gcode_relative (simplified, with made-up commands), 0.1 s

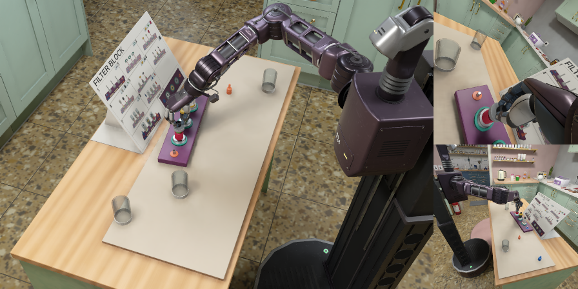R 508 -307 118, 0 0 -100, 98 22 0, 9, tips 14 28 105, 20 50 106, 5 50 105, -8 36 47, -18 35 43. Base. Camera 562 749 1168, -11 -67 -74, -99 13 4

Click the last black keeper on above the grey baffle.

G91 G1 X0.3 Y0.0 Z3.9 A0.0 B0.0 C0.0 S10.9
M100 (thumb) 0.0 -3.7 0.5
M100 (index) 0.4 3.2 0.4
M100 (middle) 0.2 3.0 0.4
